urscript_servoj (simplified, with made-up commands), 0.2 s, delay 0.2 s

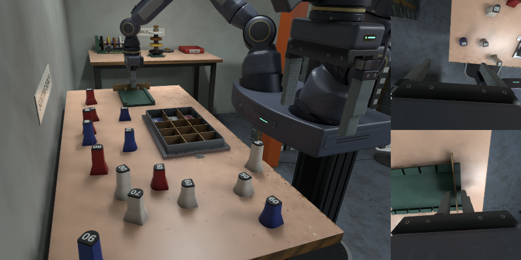R joints 32 40 -3 83 -20 48 -22, 459 -486 36, 0 0 -100, 0 -100 0, 22. L joints -1 2 -26 107 -20 65 -17, 341 399 229, 0 0 -100, 0 -100 0, 110. Torso joints 437. Base. Camera 643 700 364, -34 -85 -41, -93 35 5
right: servoj([0.5601, 0.7010, -0.0520, 1.4404, -0.3512, 0.8294, -0.3757])
right: rq_move(205)
left: servoj([-0.0223, 0.0280, -0.4451, 1.8598, -0.3404, 1.1316, -0.2951])
left: rq_move(0)
set_torso([0.437])
set_base([0.000, 0.000, 0.0000])

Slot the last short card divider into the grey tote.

right: servoj([0.5605, 0.7028, -0.0521, 1.4397, -0.3515, 0.8277, -0.3758])
right: rq_move(255)
set_base([0.000, 0.000, -0.0001])
